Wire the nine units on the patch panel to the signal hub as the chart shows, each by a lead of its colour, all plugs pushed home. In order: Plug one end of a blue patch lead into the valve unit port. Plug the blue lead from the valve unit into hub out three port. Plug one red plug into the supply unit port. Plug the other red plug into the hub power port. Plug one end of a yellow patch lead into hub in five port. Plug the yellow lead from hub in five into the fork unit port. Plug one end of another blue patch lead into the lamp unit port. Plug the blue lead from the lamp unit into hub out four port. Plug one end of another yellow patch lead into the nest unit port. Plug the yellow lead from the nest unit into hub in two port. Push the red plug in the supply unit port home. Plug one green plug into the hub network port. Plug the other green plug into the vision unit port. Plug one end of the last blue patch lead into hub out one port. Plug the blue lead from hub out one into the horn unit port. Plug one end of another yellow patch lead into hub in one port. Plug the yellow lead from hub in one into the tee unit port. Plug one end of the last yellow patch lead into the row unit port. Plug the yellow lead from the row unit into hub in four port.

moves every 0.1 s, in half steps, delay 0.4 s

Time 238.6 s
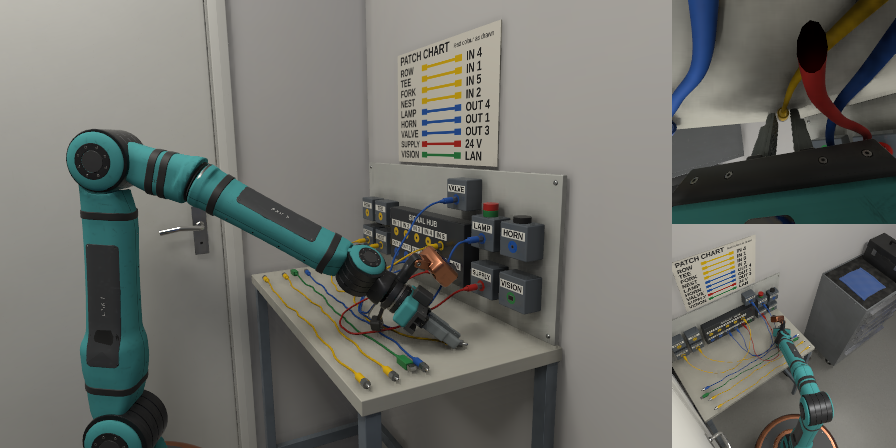C510 R555598463578558477528500596014

R492474492
R483448481
R462418468498500498500
R436402465498498498500
R403410469
R377426480500496500500
R360444493500494500500
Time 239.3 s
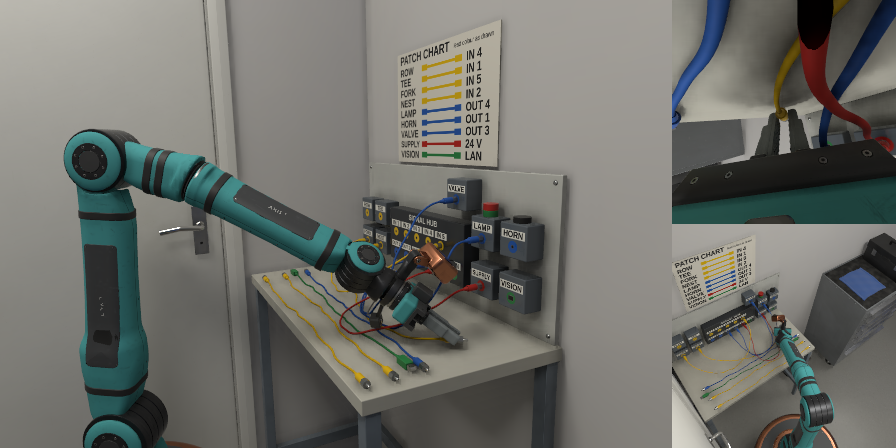C510 R553593461578558477528500596013

R352452501500494500500
R349458511500492500500
R349460517500492500500
R350464529500488500500
R352466539500486502500
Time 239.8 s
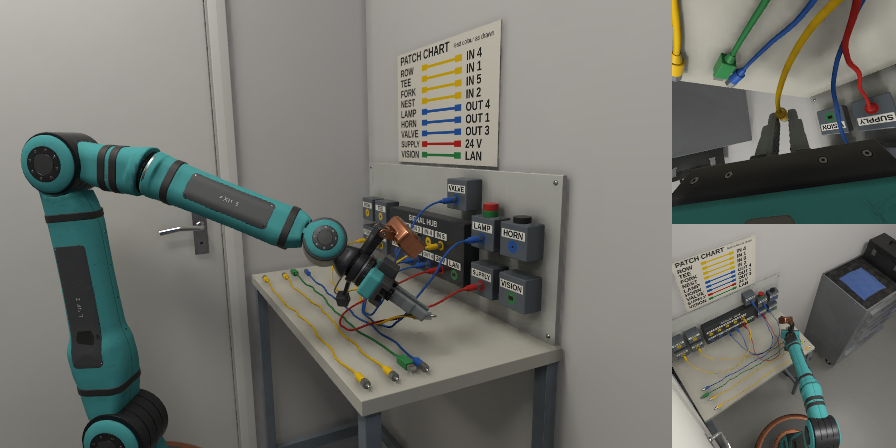C510 R532580456579557479526500597013

R355468553500482502500
R361468563500480502500
R374466582500478500500
R391462599500478500500
R422458620502476500500
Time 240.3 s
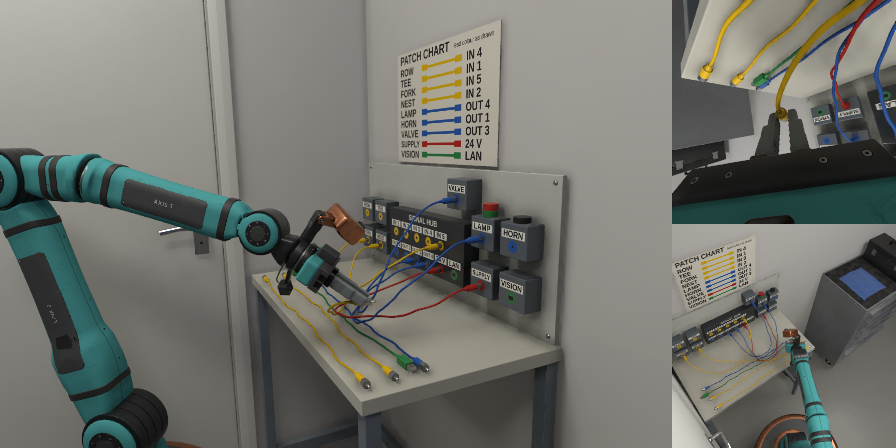C510 R505573461580557484519500598013

R453456636502476502500
R489456644502476502500
R517456649502476502500
R535454650502478500500
R545456650502478500500
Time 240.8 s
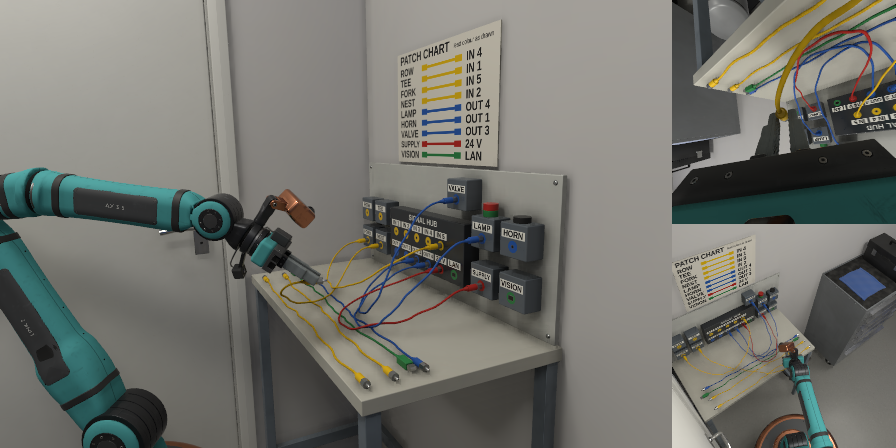C510 R485566479582557495505501600013

R551458651502480500500
R557460649502478500500
R565464647502478498500
R571468646500476498500
R581474640500478500500
